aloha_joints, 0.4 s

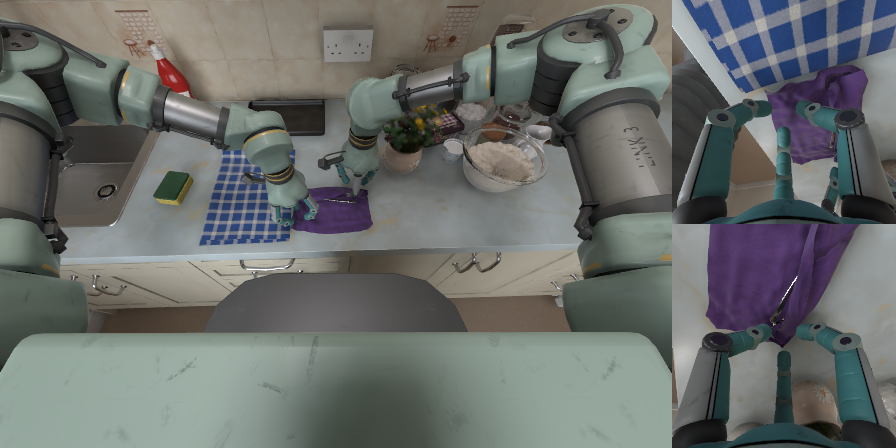R joints 98 16 -117 93 116 -73 99, 510 -51 973, 3 4 -100, 100 -9 2, 34, tips 0 -25 146, 22 12 146, -21 13 147. L joints 98 27 -121 115 -112 67 83, 426 95 960, 0 -10 -100, 97 26 -3, 32, tips 0 24 147, 21 -12 146, -21 -12 146. Torso joints 468. Base. Head 0 60. Camera 94 0 1487, 50 0 -87, 0 -100 0
[1.719, 0.477, -2.109, 2.001, -1.963, 1.162, 1.450, 0.23, 0.000, 0.024, 0.147, 0.021, -0.012, 0.146, -0.021, -0.012, 0.146, 1.703, 0.285, -2.047, 1.622, 2.019, -1.275, 1.735, 0.24, 0.000, -0.025, 0.146, 0.022, 0.012, 0.146, -0.021, 0.013, 0.147, 0.468, 0.000, 0.000, 0.000, -0.002, 1.046]

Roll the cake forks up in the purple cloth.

[1.714, 0.447, -2.117, 1.989, -1.972, 1.179, 1.464, 0.23, 0.000, 0.025, 0.147, 0.021, -0.013, 0.146, -0.021, -0.012, 0.146, 1.758, 0.335, -2.126, 1.851, 1.939, -1.190, 1.986, 0.23, 0.000, -0.025, 0.146, 0.022, 0.012, 0.146, -0.022, 0.013, 0.147, 0.466, 0.000, 0.000, 0.000, -0.002, 1.046]
